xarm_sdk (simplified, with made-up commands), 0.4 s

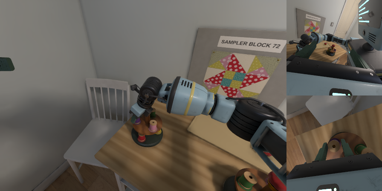R 633 -84 914, 29 24 -93, 65 -76 1, 44. L 374 163 1277, -5 -100 -7, -99 4 12, 110. Base. Camera 198 -19 1337, 81 -18 -55, -22 -98 0
right.set_servo_cartesian([633.2, -83.5, 914.1, 179.4, -22.0, 40.6])
right.set_gripper_position(337)
left.set_servo_cartesian([374.3, 163.4, 1277.3, 119.7, -81.8, -32.5])
left.set_gripper_position(850)
base.move(0.0, 0.0, 0.0)

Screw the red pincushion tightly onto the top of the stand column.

right.set_servo_cartesian([626.7, -98.3, 955.9, 179.6, -21.0, 40.6])
right.set_gripper_position(538)
base.move(0.0, 0.2, 0.0)
